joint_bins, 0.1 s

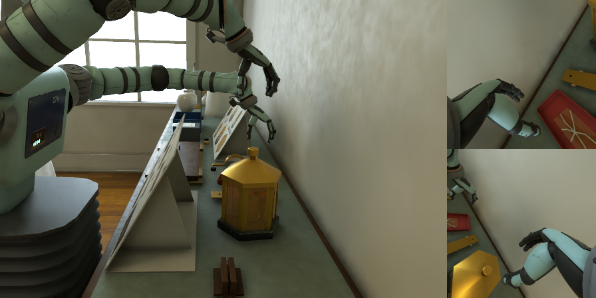R joints 138 34 -106 70 127 -67 66, 608 37 365, 0 0 -100, 96 27 0, 59, tips 13 4 104, 18 75 105, 3 75 105. L joints 84 66 -69 65 109 -64 18, 679 354 164, -6 2 -100, -96 27 7, 59, tips 13 -4 105, 18 -75 106, 4 -75 105. Torso joints 188. Base. Camera 486 -775 469, 6 95 -29, 100 -5 3

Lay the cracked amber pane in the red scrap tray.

128 128 128 128 128 128 128 186 128 128 128 128 128 128 128 128 128 130 131 131 129 131 125 127 190 128 128 128 128 128 128 128 128 128 128 128 128 128
